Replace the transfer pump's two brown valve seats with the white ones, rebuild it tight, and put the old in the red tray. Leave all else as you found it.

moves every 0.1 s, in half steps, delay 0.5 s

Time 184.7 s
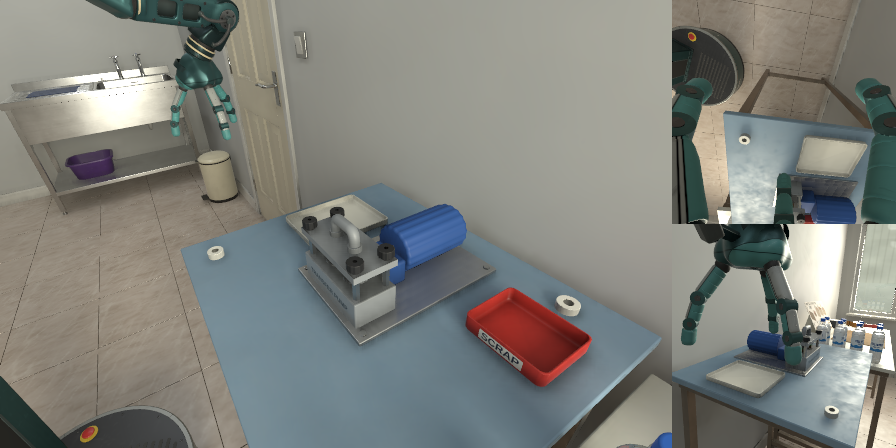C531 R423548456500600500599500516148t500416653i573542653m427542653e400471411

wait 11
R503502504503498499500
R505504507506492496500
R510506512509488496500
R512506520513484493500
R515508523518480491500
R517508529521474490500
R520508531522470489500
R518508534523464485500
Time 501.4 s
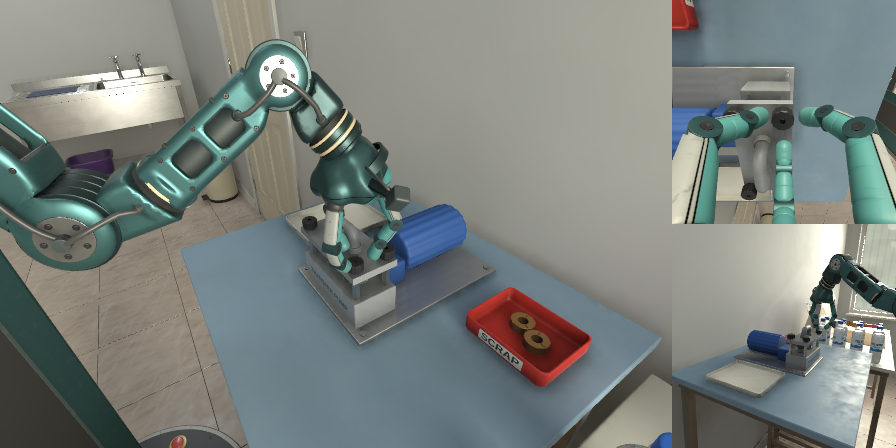C531 R503567348500600500400500498036t500473653i523513652m477513652e429538331

hold
hold
hold
hold
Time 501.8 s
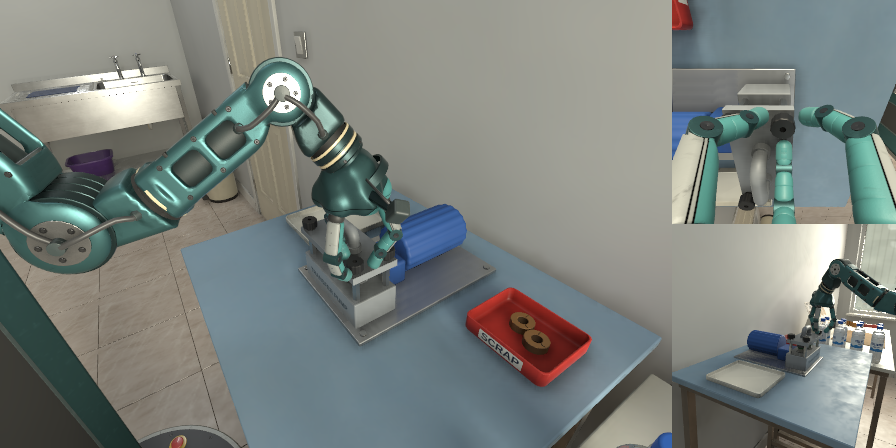C531 R503570348500600500400500498036t500473653i523513652m477513652e428538330

hold
Rt500505499i497498500m503498500
Rt500506499i496498500m504498500
Rt500505500
Rt500504500i496498500m504498500
Rt500504500i496498500m504498500
Rt500499500i496498500m504498500
Rt500499500i496498500m501499500
Rt500503499i497498499m504498499
Rt500516493i483490490m518490490
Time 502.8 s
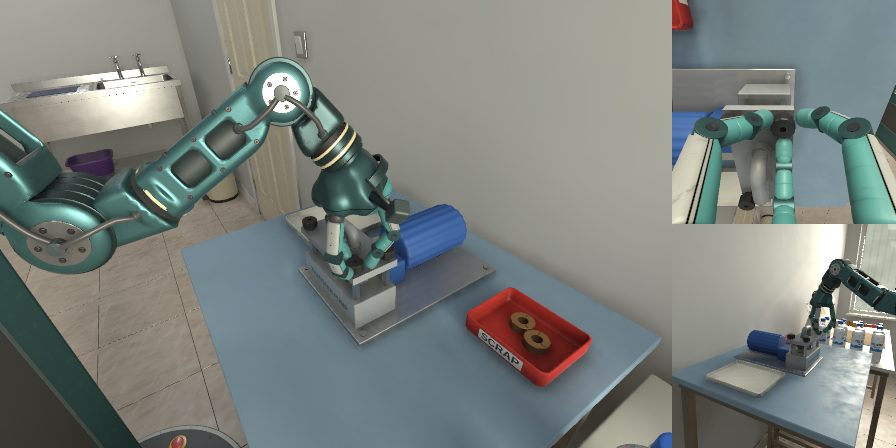C531 R503570348500600500400500498027t500479652i519511652m480511652e428539330

Rt500525486i472484479m529483479
R500500500500510500500t500525486i471483478m530483478
R500498500500534500500t500527484i469482475m532482475
R500498500500556500500t500526485
R500498500500566500500i469482476
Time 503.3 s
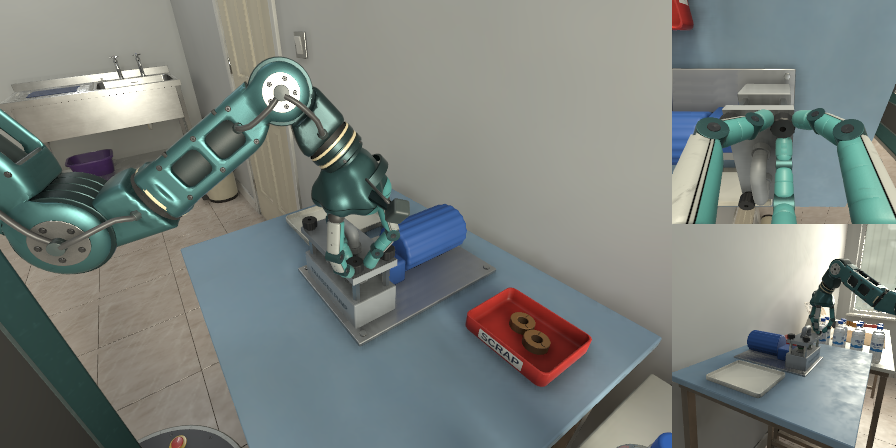C531 R503570348500600500400500498022t500480652i516509653m483510653e428539330

R500496500500566500500t500527484i468482474m533481474
R500496500498566499500
R500498500498568499500
R500498500500568500500
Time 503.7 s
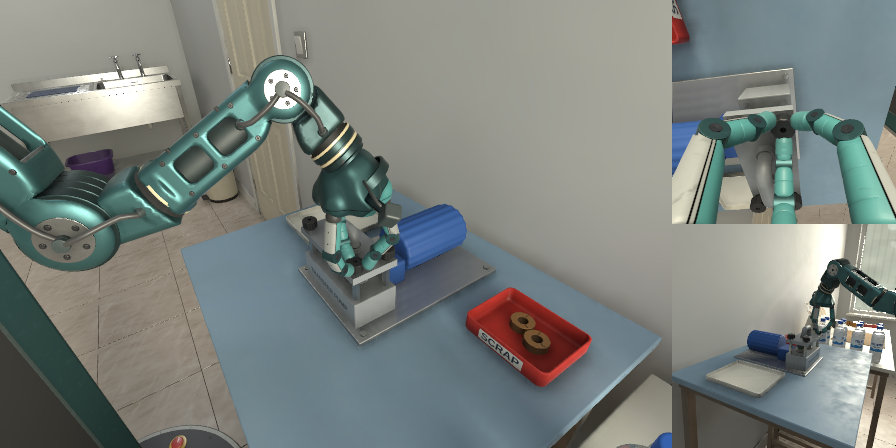C531 R503570348500600500401500516018t500482651i514508651m484509651e428538331

R500498500500568500500
R500498500500568500500
R501496498500558500500
R501498498500534500500
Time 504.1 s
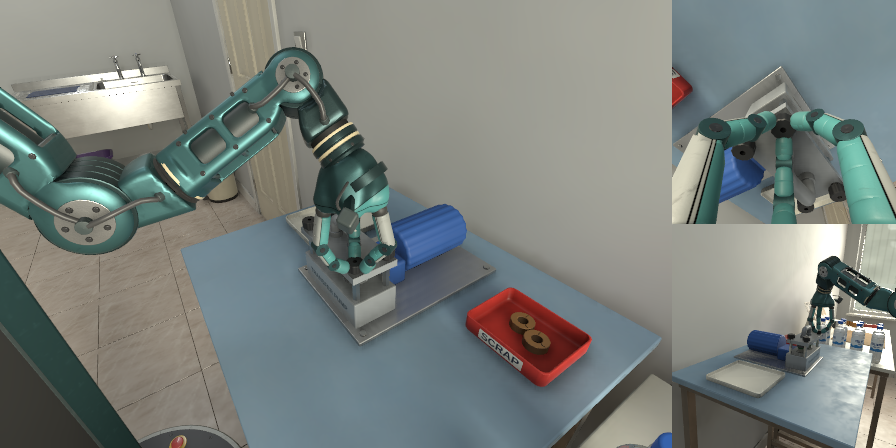C531 R503570348500600500420500561018t500482651i514508651m484509651e431536335

hold
hold
Ri468483476m534481474
Rt500517491i480489487m523488486
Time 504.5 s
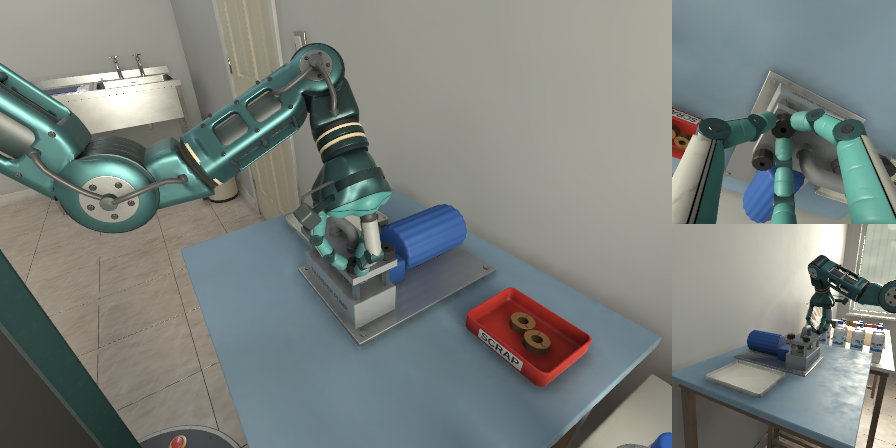C531 R503570348500600500458500591019t500482651i515508651m484509651e437532339

Rt500503499i496498499m505497499
Rt500499500i501501500m501500500
Rt500498500i502501500m500500499
Rt500498499i502501499m500500499
R502500501t500498499i501501499m499501499
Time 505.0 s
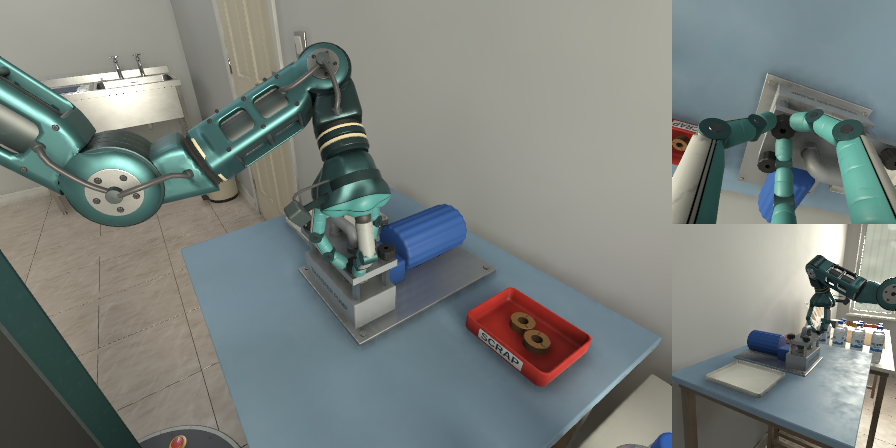C531 R503570348500600500466500594018t500482651i514508651m483510652e439530340

Rt500495501i505503500m496502500
Rt500495501i506503500m495503500
Rt500496501i506503501m497502500
Ri503502501
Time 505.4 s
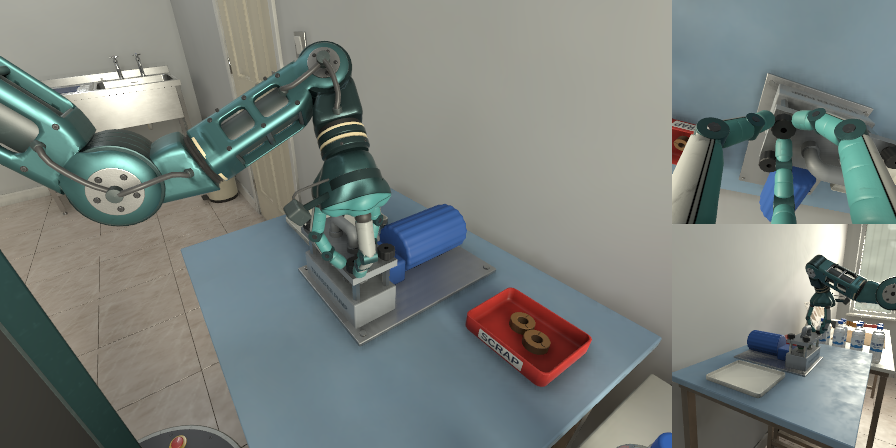C531 R503570348500600500467500594024t500480652i517510652m481511652e439530340

R500494500500496500500t500499500
R500476500500490500500t500499500
R498458508500482500500
R495446527500474500500
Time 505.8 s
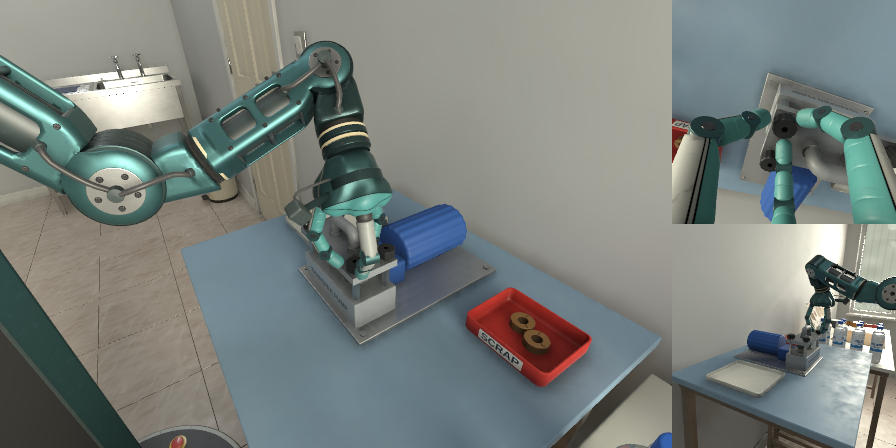C531 R504570348500600500467500594034t500475652i522512652m478513652e439530340

R492450538500466500500
R492468538500464500500
R493488537500464500500
R494498533499464502500
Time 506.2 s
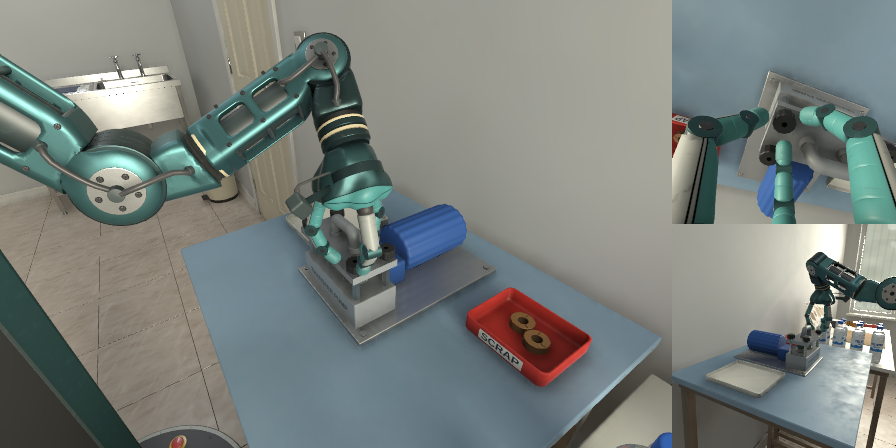C531 R504566348500600500462500593037t500474652i524514652m477513652e439530340

R495500531500464500500
R494502533500464500500
R494502533500464500500
R494502533500464500500
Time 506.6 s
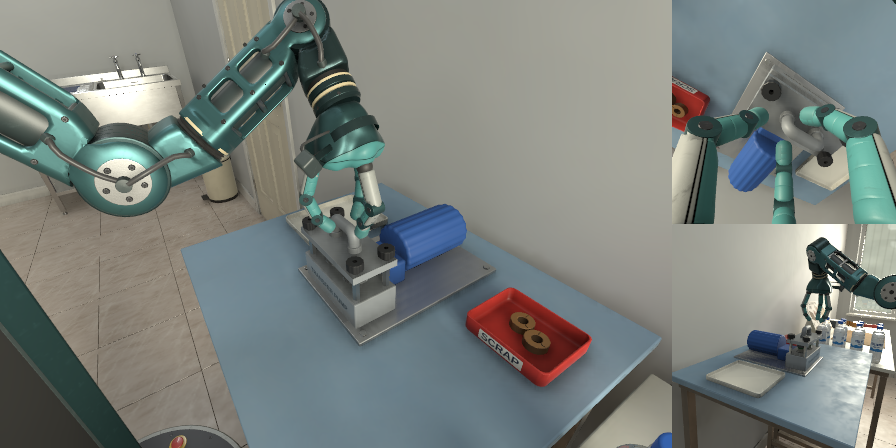C531 R502557356500600500440500580037t500473652i524514652m477513652e439529343

R494502533502464501500
R494502533502464501500
R495502531501464498500
R494502533501464498500
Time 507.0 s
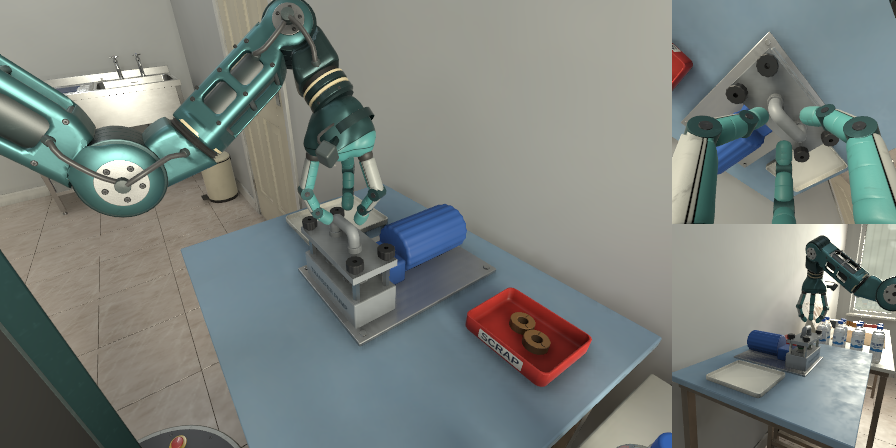C531 R501557363500600499420500561037t500473652i524514652m477513652e436530345

R493502532500464500500
R494502533500464500500
R494506533502464501500
R494510533502464501500
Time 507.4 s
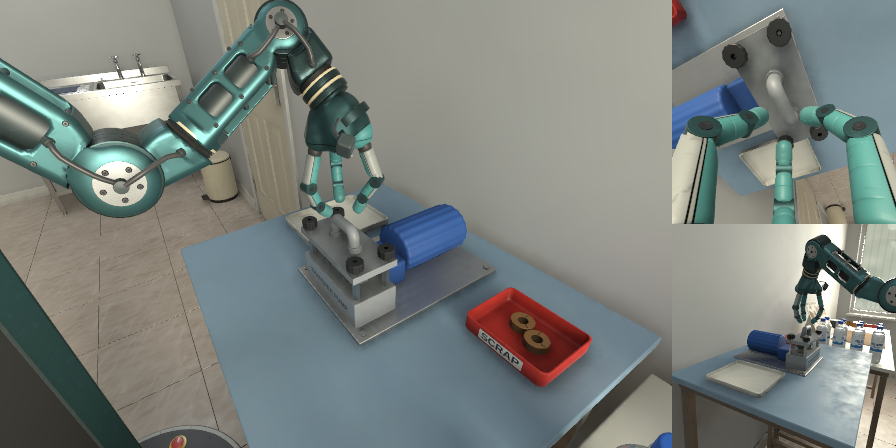C531 R500558371500600500407500536037t500473652i524514652m477513652e434531346

R494518533500464500500
R493530530500466500500
R494540524502472501500
R498544513503484499500
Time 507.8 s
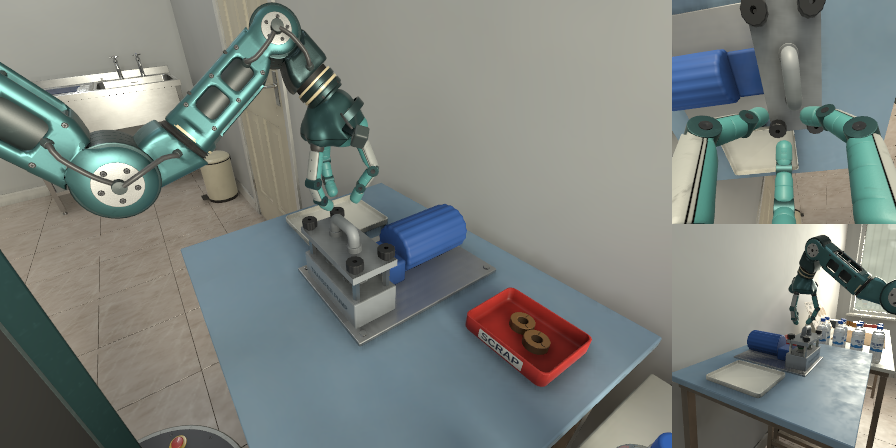C531 R498558378500600499400500509037t500473652i524514652m477513652e433532347

R500536504
R500518500500500500500
hold
hold
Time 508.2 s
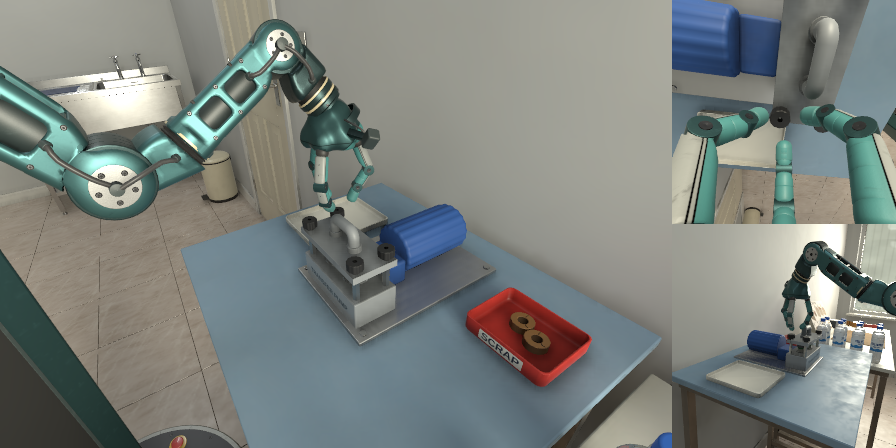C531 R497564385500600499401500483037t500473652i524514652m477513652e431532348

hold
hold
hold
R501500498
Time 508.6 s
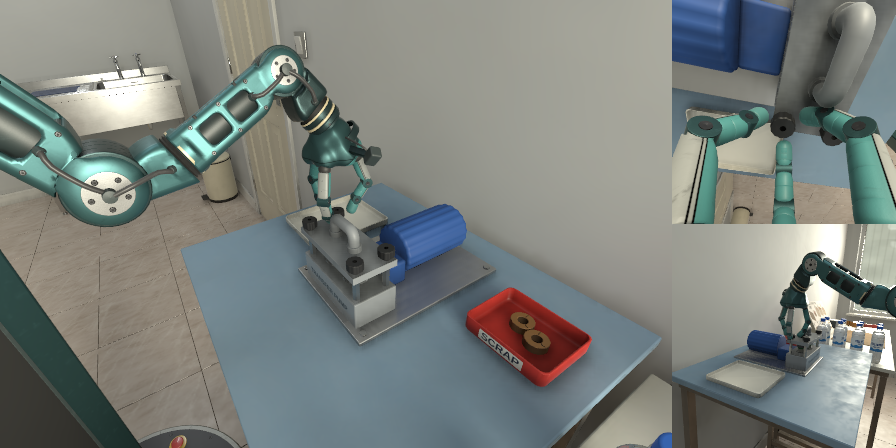C531 R497570386500600500402500478036t500473652i523513652m477513652e429534346

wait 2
Rt500504500i496498500m503498500
hold
Rt500504500i496498500m503498500
Rt500504500i496498500m504498500
R500500500t500504500i496498500
Rt500504500i496498500m504498500
Rt500499500i496497500m504498500
Rt500499500i496497500m499500500
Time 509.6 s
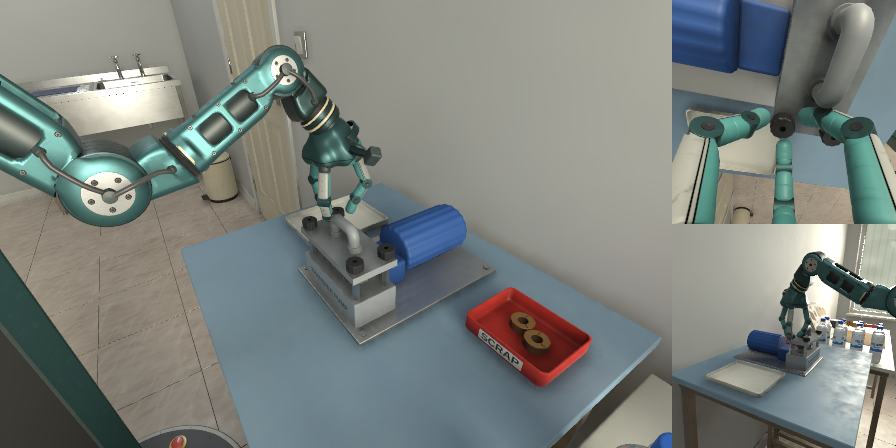C531 R497570386500600500402500479031t500476652i521512652m479512652e429534346

Rt500509496i490494495m510494495
Rt500520491i477487485m523487486
Rt500522489i475485482m526485483
hold
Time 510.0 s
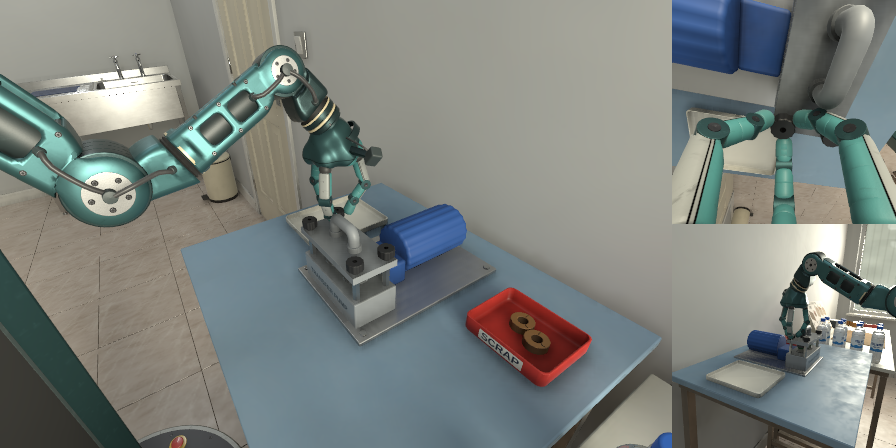C531 R497570386500600500402500479023t500480653i516509653m482510652e429534346

R500498500500510500500
R500498500500538500500
R500498500500562500500
R500498500500568500500
R500498500500570500500
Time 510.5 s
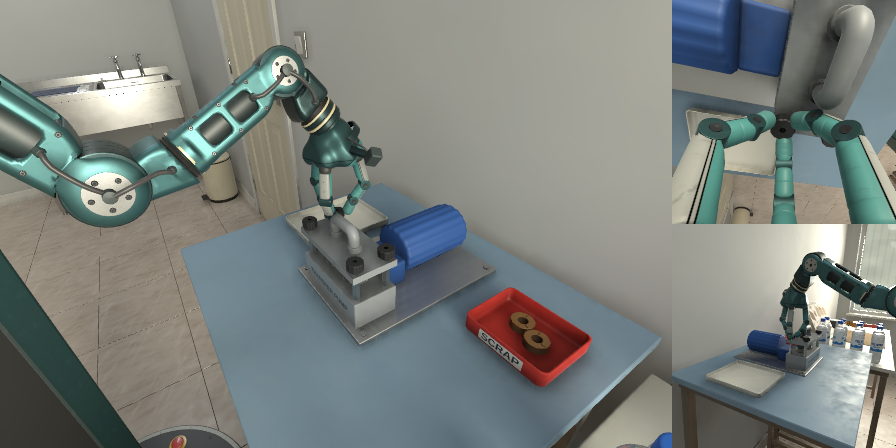C531 R497570386500600500402500479019t500481652i514508652m484509652e429534346

R500498500498570499500
R500498500498570499500
R502498501500570500500
R503498499500570500500
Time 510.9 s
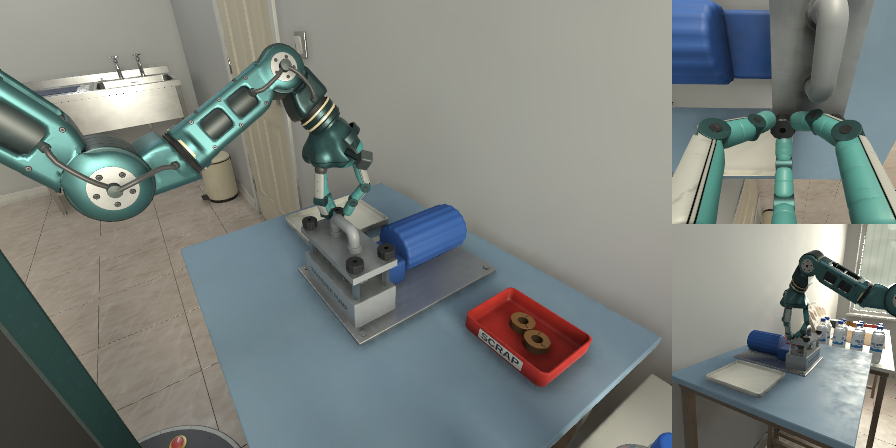C531 R497570386500600500401500511019t500481652i514508652m484509652e430532350

R501498498500570500500t500523488i473485480m528485481
R501498498500558500500t500525485i470483476m531483477
R501498498500532500500t500528483i467482473m534481474
Rm534482474
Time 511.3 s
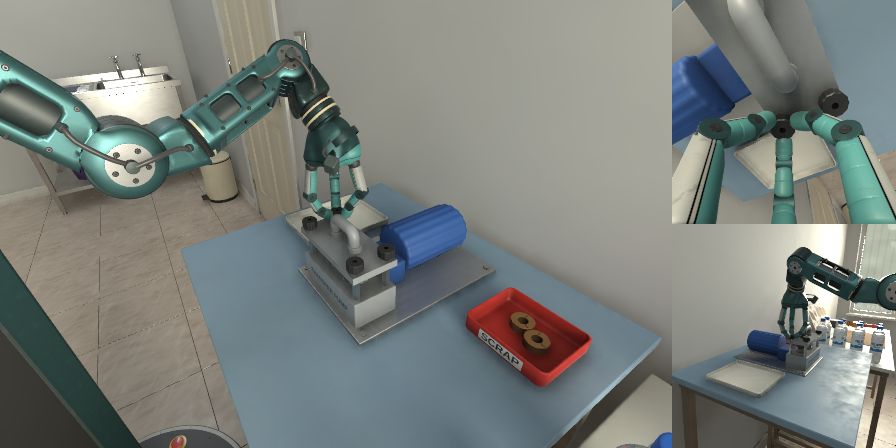C531 R497570386500600500416500554019t500482652i514508652m484509652e433528354

Ri467482473m534482474
Ri467482473m534482474
Rt500517491i478488486m522488486
Rt500503499i496498499m504498499
